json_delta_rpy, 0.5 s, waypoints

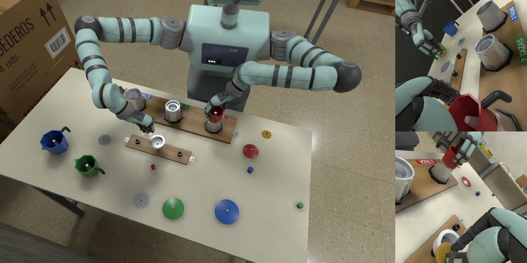R 497 -250 101, 1 0 -100, 6 100 0, 0, tips 13 29 105, 14 44 106, 5 37 61. L 372 -6 103, 1 1 -100, -50 86 0, 52, tips 13 -8 105, 17 -73 105, 4 -71 105. Base. Camera 946 -39 821, -55 -3 -83, -12 99 4

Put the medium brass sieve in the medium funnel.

{"right": {"position": {"x": -115.2, "y": 49.3, "z": 6.4}, "rotation": {"roll": -0.2, "pitch": 0.9, "yaw": 19.3}, "thumb": {"thumb_x": 0.2, "thumb_y": 2.6, "thumb_z": -0.6}, "index": {"index_x": -0.2, "index_y": 1.2, "index_z": -0.8}, "middle": {"middle_x": 0.0, "middle_y": 0.0, "middle_z": -0.1}}, "left": {"position": {"x": 0.5, "y": -0.4, "z": 12.7}, "rotation": {"roll": -0.1, "pitch": 0.0, "yaw": 3.5}, "grip": 0.83, "thumb": {"thumb_x": 0.7, "thumb_y": 9.2, "thumb_z": 0.0}, "index": {"index_x": -0.1, "index_y": -8.6, "index_z": 0.0}, "middle": {"middle_x": 0.0, "middle_y": -9.3, "middle_z": 0.1}}}
